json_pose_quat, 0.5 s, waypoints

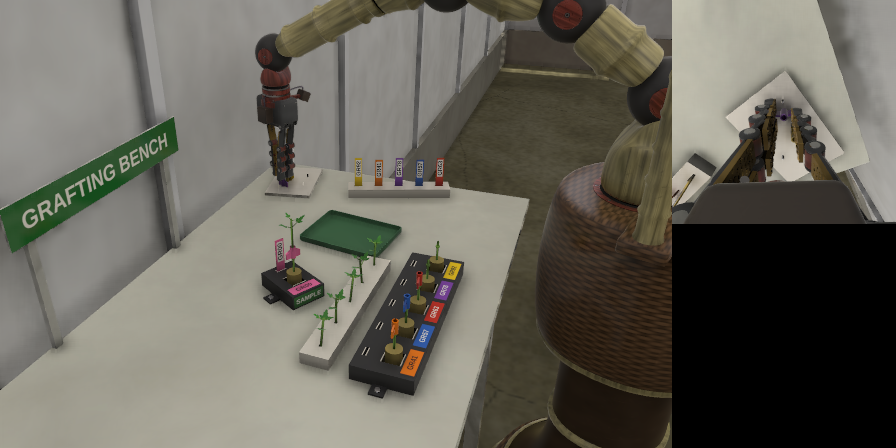R 796 207 54, 0 1 -100, 100 -9 0, 18. Base. Camera -208 1210 669, 56 -68 -48, -77 -63 -1
{"arm": {"position": [0.796, 0.207, 0.054], "rotation": [0.003, -0.740, -0.673, 0.000], "gripper": 0.018}, "base": [0.000, 0.000, 0.000]}

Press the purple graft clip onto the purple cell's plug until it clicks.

{"arm": {"position": [0.795, 0.209, 0.042], "rotation": [0.002, -0.717, -0.697, -0.003]}}
